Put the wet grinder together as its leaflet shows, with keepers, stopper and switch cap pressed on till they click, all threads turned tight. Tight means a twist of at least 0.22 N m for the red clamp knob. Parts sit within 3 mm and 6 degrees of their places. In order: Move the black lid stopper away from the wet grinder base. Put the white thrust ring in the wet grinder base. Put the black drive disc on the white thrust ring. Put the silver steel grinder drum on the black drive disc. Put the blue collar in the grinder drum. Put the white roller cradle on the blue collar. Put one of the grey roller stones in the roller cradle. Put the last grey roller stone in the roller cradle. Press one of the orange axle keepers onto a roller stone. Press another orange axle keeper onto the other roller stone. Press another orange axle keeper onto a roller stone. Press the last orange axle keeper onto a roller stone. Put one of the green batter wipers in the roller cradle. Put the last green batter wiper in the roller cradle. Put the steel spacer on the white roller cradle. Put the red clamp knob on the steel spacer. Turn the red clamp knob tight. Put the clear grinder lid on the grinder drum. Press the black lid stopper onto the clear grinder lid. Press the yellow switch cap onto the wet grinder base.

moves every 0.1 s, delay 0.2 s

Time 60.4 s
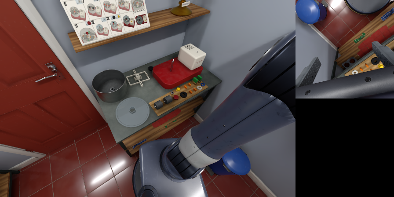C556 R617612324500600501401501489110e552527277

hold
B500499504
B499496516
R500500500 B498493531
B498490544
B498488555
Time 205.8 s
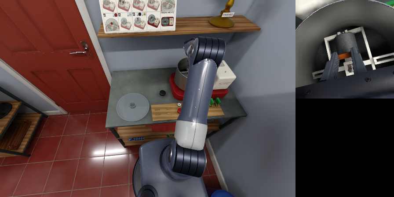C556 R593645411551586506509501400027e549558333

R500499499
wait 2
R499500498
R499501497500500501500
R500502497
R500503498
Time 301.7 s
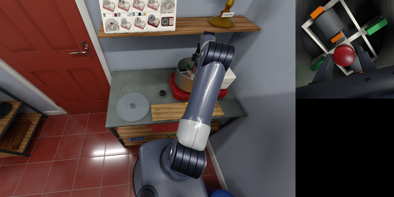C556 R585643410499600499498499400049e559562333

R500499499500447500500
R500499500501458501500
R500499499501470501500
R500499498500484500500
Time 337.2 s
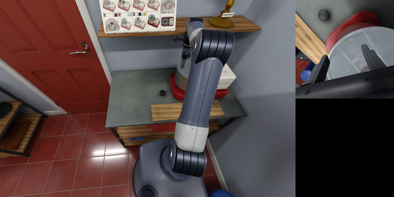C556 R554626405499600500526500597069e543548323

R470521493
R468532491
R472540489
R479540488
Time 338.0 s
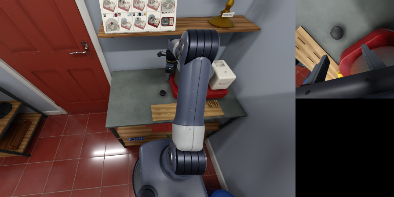C556 R535650398499600500526500597069e535549326

R491540490
R490543490
R492540491
R495530494
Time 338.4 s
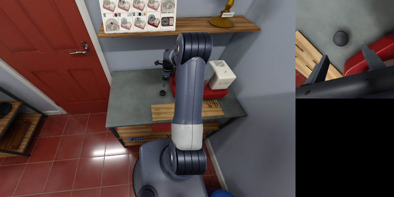C556 R531666395499600500526500597069e533555331

R498519496
R499509498
hold
hold
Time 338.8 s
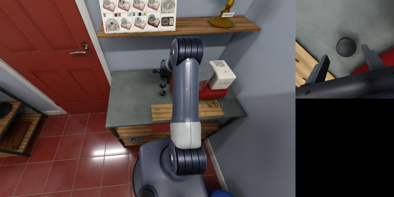C556 R529678393499600500526500597069e532559335

hold
R503505499500499499500
R504512499
R505518499
R505521499
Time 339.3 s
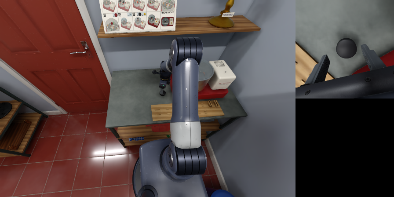C556 R530680393500600500525500597069e532561336

R504519499
R502513500
R501506499
hold
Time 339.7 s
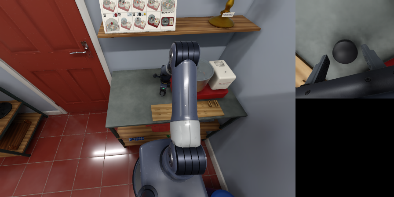C556 R531689393500600500525500597069e533566339

hold
R500499499500500500471
hold
hold
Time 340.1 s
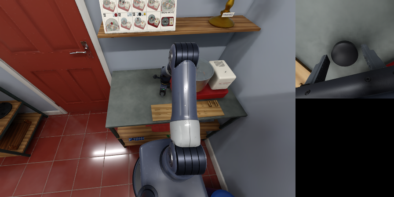C556 R532690393500600500525500597069e533566340

hold
hold
hold
hold
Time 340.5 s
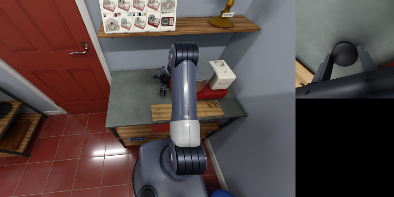C556 R531690393500600500525500597051e533566340

hold
R501493500
R501485500
R501476499
R501470499
R503466500
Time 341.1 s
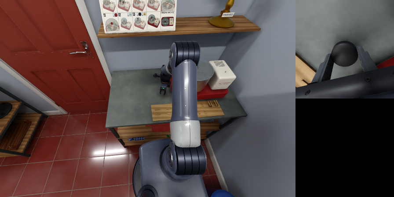C556 R532684393500600500525500597051e533562337

R504464500
R505462500
R507459500
R509458500
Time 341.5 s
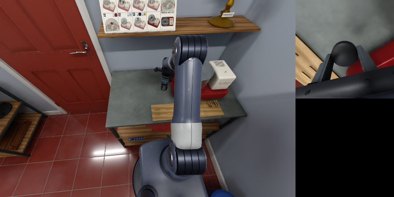C556 R533668393500600500525500597051e534554330

R511456501
R513455501
R514457501
R513464501
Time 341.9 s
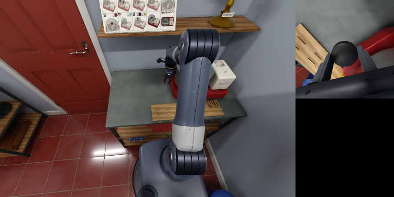C556 R538649394500600500525500597051e536546322

R512470501
R515468502
R520461503
R527456505
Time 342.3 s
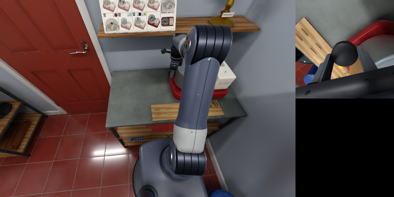C556 R544634395500600500525500597051e539542317

R531457507
R531466509
R529477509
R523486508
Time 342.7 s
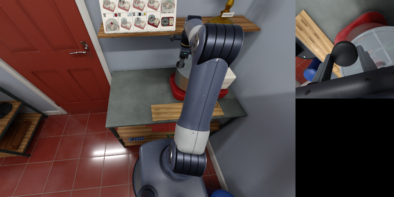C556 R556616398499600500525500597051e543542316

R518492507
R522494509
R531494511500501499500
R535498512
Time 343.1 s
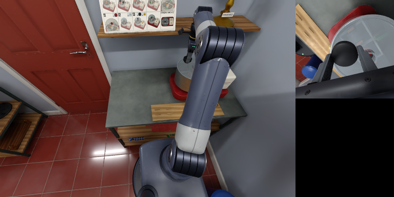C556 R566612402500600500525500597051e548546320

R532502512500500500500
R523504509
R516505506
R516509505
